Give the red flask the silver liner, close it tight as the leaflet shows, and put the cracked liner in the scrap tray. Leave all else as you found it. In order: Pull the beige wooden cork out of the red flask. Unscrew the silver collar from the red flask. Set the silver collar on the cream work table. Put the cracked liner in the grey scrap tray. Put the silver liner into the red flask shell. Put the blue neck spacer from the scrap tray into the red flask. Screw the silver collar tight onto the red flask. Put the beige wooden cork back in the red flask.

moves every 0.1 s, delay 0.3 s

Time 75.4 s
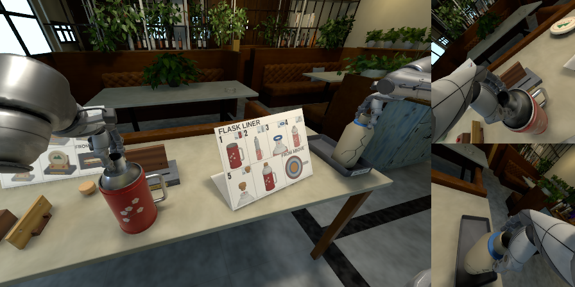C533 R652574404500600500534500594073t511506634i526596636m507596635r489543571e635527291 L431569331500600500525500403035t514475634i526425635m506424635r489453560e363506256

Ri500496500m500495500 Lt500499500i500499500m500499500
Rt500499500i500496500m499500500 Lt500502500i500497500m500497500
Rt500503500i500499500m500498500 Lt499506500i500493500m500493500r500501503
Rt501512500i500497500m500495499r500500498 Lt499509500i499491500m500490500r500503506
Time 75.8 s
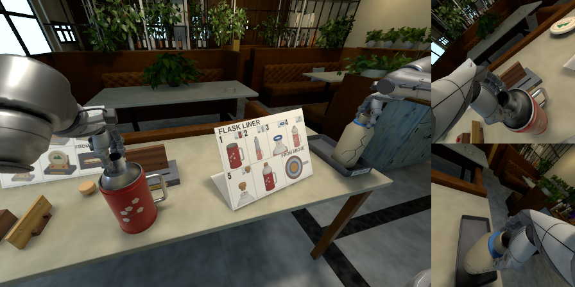C533 R652574404500600500534500594061t512512634i526590636m507590636r489543571e635527291 L431569331500600499525500403040t514478634i526423636m506422635r489453560e363506256

Rt501521498i499493499m500491498r500500497 Lt499509500i499490500m500489500r500503507
Rt501522497i499491499m500490498r500500497 Lt499509500i499490500m500490500r500502507
Rt501521497i499490499m500488498r500500497 Lt499508500i500492500m500492500
Rt501521497i499490499r500500497 Lt499505500i500495500m500496500r500500503
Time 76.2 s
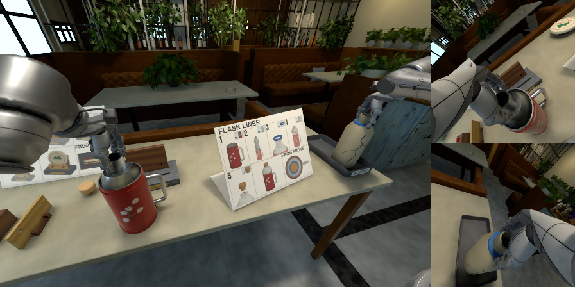C533 R652574404500600500534500594060t512513634i526589636m507589636r489543570e635527291 L431569331500600499525500403055t513485634i526414636m506413635r489455565e363506256

Rt501521497r500500497
Rt501521497r500501497
R499494499t501521497r500501497
R499489499t501521497r500501497 L499498499
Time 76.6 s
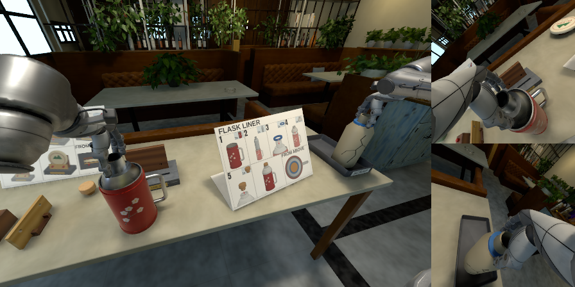C533 R652574404500600500534500594058t513514634i526589635m507589635r489543566e635527291 L431569331500600499525500403073t511494634i526405636m506404635r489457571e363506256

R499482498t501521497
R499478498t501521497r500501498 L499498498
R499475498t501521497 L499498498
R497474499t501521497r500502499 L499497499
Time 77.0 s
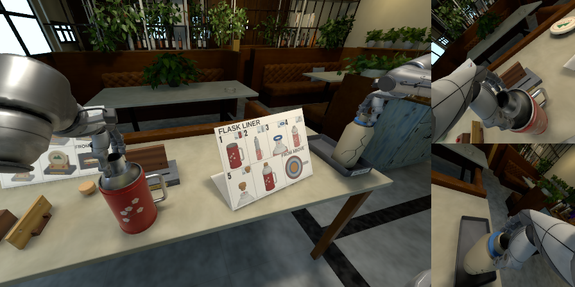C533 R652572404500600500534500594058t513514634i526588635m507589635r489545562e634527291 L431569331500600500525500403074t511494634i526405636m506404635r489456571e363506256

R491475496500499500500t501521497 L499494499
R482476493500498500500t501521497 L499490499
R468481488t501521497 L499481498
R456486485500498500500t501521497 L498474497
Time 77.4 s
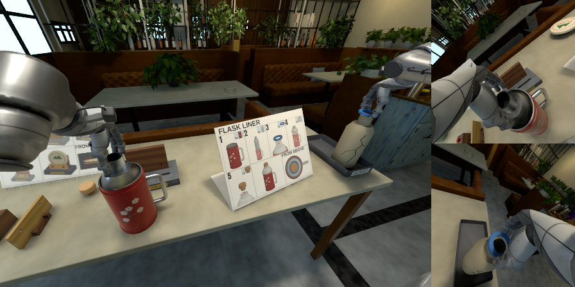C533 R651562404500600500534500594058t513514634i526588635m507589635r489546560e634526292 L431568331500600499525500403074t511494634i526405636m506404635r489456571e363505256

R448492482t501521497 L490470495
R445496481499497500500t501521497 L480473493500499500500
R442498481499497500500t501521497 L466483489500498500500
R442498481499497501500t501521497 L455496486500498500500e481511462
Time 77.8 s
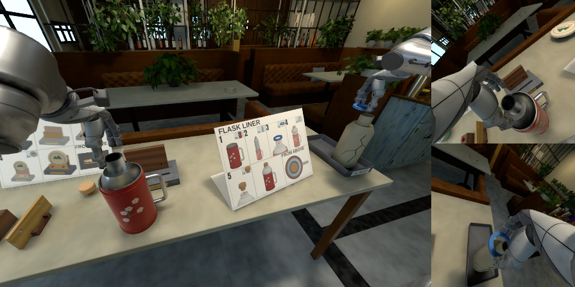C533 R637556400500600501532499595058t513514634i526588635m507589635r489547560e635524288 L431560331500600499525500403074t511494634i526405636m506404635r489456571e364503253

R442498481t501521497 L448506483500498500500e480517458
R443498481499497501500t501521497 L447513482500498500500e481521457
R443498481499497500500t501521497 L448517483500498500500
R443498481499497500500t501521497 L448518484500498500500
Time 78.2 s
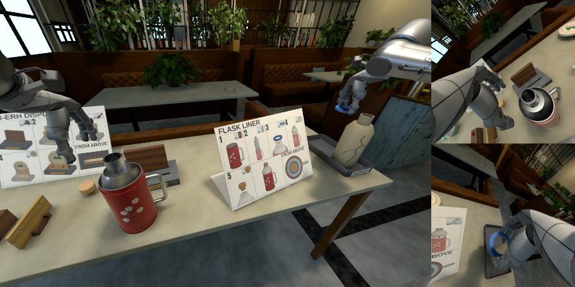C533 R614555392500600501528499596058t513514634i526588635m507589635r489547560e636524284 L416555327500600500527500404074t511494634i526405636m506404635r489456571e359505241

R443499481499497501500t501521497e493493512 L448518484500498501500
R443498481t501521497 L448518483500498501500
R443498481500498501500t501521497 L448517482500498500500
R443499481499497500500t501521497 L448517483501498500500
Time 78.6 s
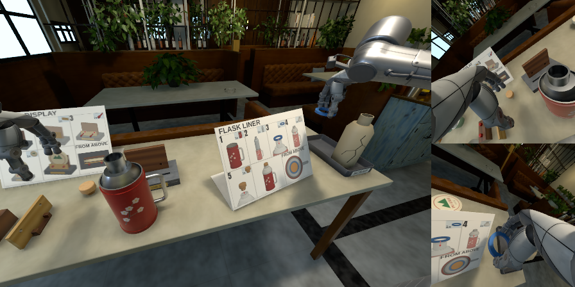C533 R591554385501600501525499597058t513514634i526588635m507589635r489547560e636523287 L395562320501600500530499404074t511494634i526405636m506404635r489456571e352514223

R443499481499497500500t501521497 L448517483501498501500
R444498481499497501500t500521497 L448518483500497501500
R444498481499497501500t500521497e478488527 L449518483
R445498482t500521497e474485528 L449517483500498500500
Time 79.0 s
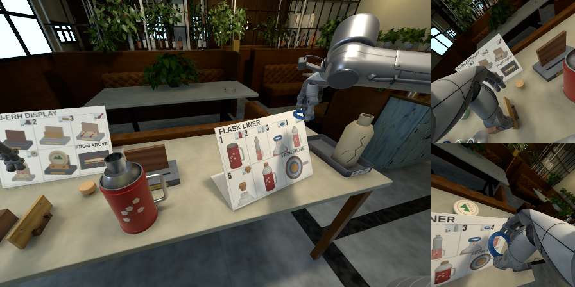C533 R568554377501600501522499598058t513514634i526588635m507589635r489547560e632520293 L373569313500600500532500405074t511494634i526405636m506404635r489456571e350522206

R445498481500498500500t500521497 L448517483500498500500
R445498481500497500500t500521497 L449517483500498501500
R445498482500497500500t500521497 L449517483500498501500
R445498482499497501500t500521497 L450517484501497501500e501507492
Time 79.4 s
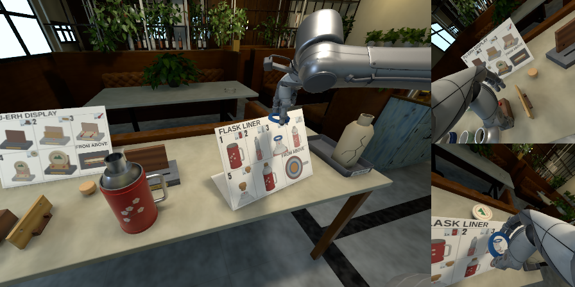C533 R545554369500600500519500598058t513514634i526588635m507589635r489547560e623516304 L352577306501600499535499406074t511494634i526405636m506404635r489456571e352526194

R445498481499497501500t500521497 L449517484
R445498481t500521497 L450517484501498501500
R445498481500498500500t500521497e451485523 L452517483500498501500
R446498481500497500500t500521497e450485519 L455517485500498501500
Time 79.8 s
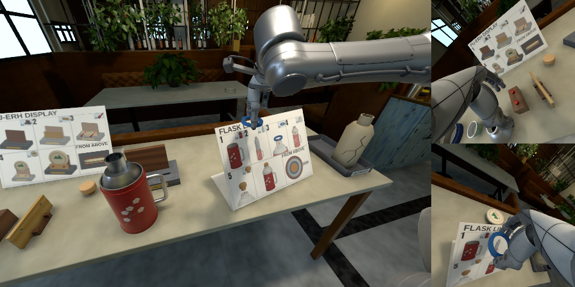C533 R522553362500600500515500599058t513514634i526588635m507589635r489547560e609511316 L330585300500600500537500407074t511494634i526405636m506404635r489456571e353529189

R446498481500497501500t500521497e449487517 L462516487500498501500
R447498482500497501500t500521497e447489515 L469516489
R447498482t500521497e445490512 L479516493500499501500
R447498481500497501500t500521497e444492509 L486516495
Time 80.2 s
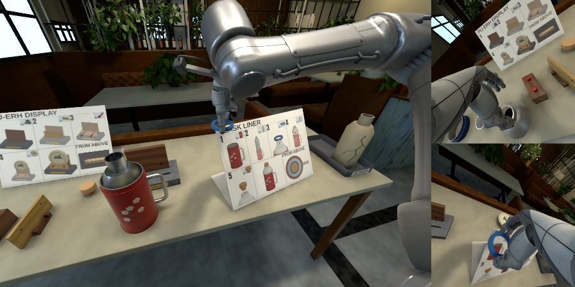C533 R499553354501600500512500599058t513514634i526588635m507589635r489547560e589504326 L310593293500600500540500408074t511494634i526405636m506404635r489456571e353529188

R446498481500497501500t500521497e444493505 L494512497500499500500
R446498481500497501500t500521497 L498507498
R446498481t500521497
R447498481500498501500t500521497
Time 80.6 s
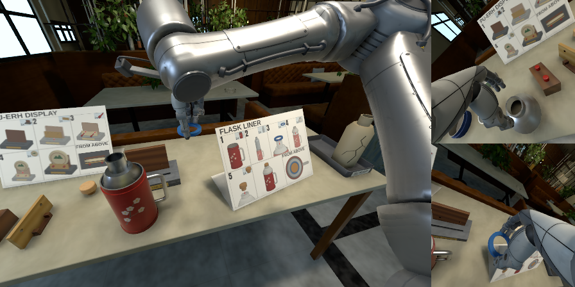C533 R476552346501600500508500600058t513514634i526588635m507589635r489547560e567500331 L302600290500600500541499409074t511494634i526405636m506404635r489456571e353529191

R448498482500497501500t500521497
R451499483t500521497
R457502485501498501500t500521497e456501490
R465505487501498501500t500521497
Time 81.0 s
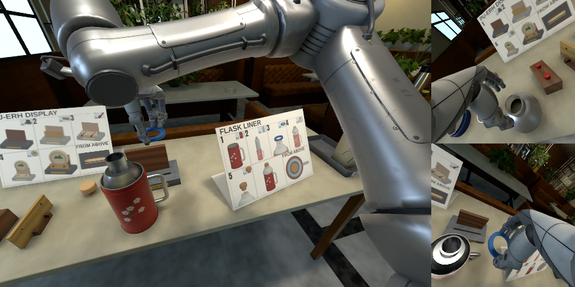C533 R453552339501600500505500600058t513514634i526588635m507589635r489547560e543498330 L302601290500600500541500409074t511494634i526405636m506404635r489456571e352529192

R474508491t500521497
R483511494500499501500t500521497
R491510497500499501500t500521497
R497507498t500521497
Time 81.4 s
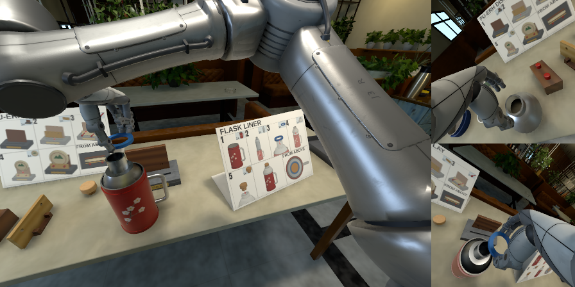C533 R436553333501600500502500600058t513514634i526588635m507589635r489547560e525498326 L302602291500600500541500409074t511494634i526405636m506404635r489456571e353529192

R501503499t500521497
Rt500521497
Rt500521497
Rt500521497
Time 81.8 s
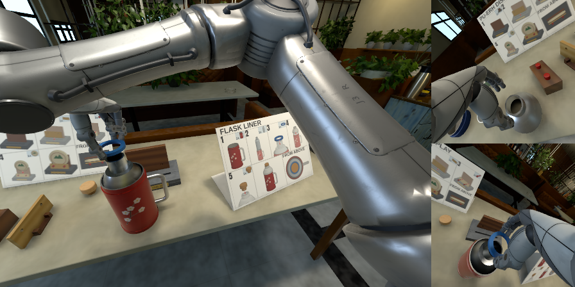C533 R432557332500600500501500600058t513514634i526588635m507589635r489547560e520500326 L302601291500600500541499409074t511494634i526405636m506404635r489456571e353529192

Rt500521497
Rt500521497
R502499499t500521497
R504500500t500521497 L503498500
Rt500521497 L504498500
Rt500521497 L503498500
Rt500521497
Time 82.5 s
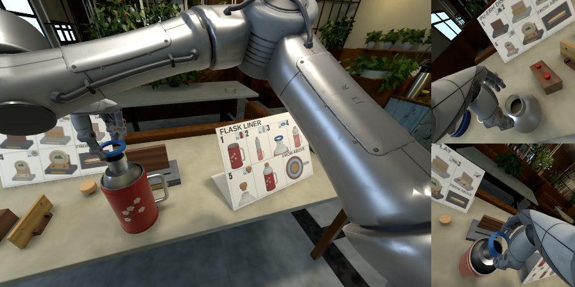C533 R432558332500600500501500600058t513514634i526588635m507589635r489547560e520500326 L302601291500600500541500409074t511494634i526405636m506404635r489456571e353529192

Rt500521497
Rt499521497 L501499499t500498500i500501500m500502500
R501502498t499521497 L502502499t501495500i500504500m500505500
R501506497t499521497 L502506500
R501509497t499521497 L502513500t501496500i500504500m501504500
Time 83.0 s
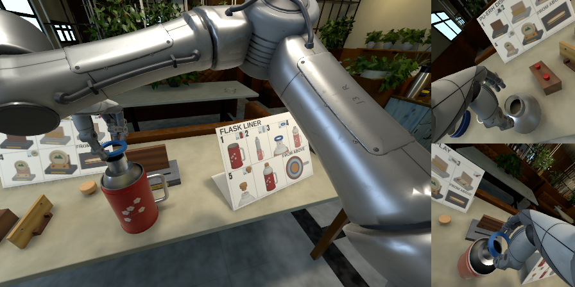C533 R433558332500600500501500600058t513514634i526588635m507589635r489547560e520501326 L302601291500600500541500409074t511494634i526405636m506404635r489456571e353529192

R501510498t499521497 L502519500t500497500i500501500
R501510498t499521497 L502520500t500491500i500504500m500505500r500500498
R501510498t499521497 L502517500t500499500i500500499m500501500r500500501
R502510499t499521497 L502511500t500502500i500501500m500499500r500500501
